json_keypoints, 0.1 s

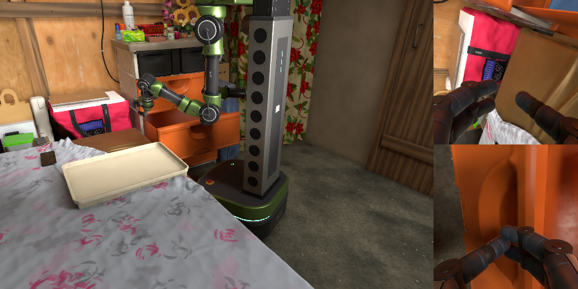R 321 -60 537, 63 -23 -74, 69 -26 67, 0, tips 0 -4 143, 12 3 146, -12 4 146. L 517 288 691, 82 -26 -51, -53 0 -85, 20, tips 0 19 146, 12 -18 146, -12 -18 146. Base. Camera -701 1388 1192, 49 -77 -41, -84 -54 0
{"right": {"points": [245.7, -31.5, 625.6, 314.3, -57.2, 530.0, 328.2, -62.3, 543.4], "thumb": [0.0, -4.4, 143.0], "index": [11.5, 3.0, 145.7], "middle": [-11.5, 4.0, 145.5]}, "left": {"points": [419.1, 319.1, 752.2, 506.8, 288.3, 673.6, 528.1, 288.3, 707.7], "thumb": [0.0, 19.0, 145.6], "index": [11.5, -18.2, 146.4], "middle": [-11.5, -18.4, 146.3]}, "base": [0.0, 0.0, 0.000]}

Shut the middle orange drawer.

{"right": {"points": [247.4, -32.6, 617.3, 315.8, -58.0, 521.5, 329.8, -63.1, 534.9], "thumb": [0.0, -4.9, 144.1], "index": [11.5, 3.9, 146.0], "middle": [-11.5, 3.8, 145.7]}, "left": {"points": [419.3, 319.0, 752.1, 507.1, 288.2, 673.6, 528.3, 288.2, 707.5], "thumb": [0.0, 18.9, 145.7], "index": [11.5, -18.4, 146.2], "middle": [-11.5, -18.5, 146.4]}, "base": [-0.2, 0.1, 0.000]}
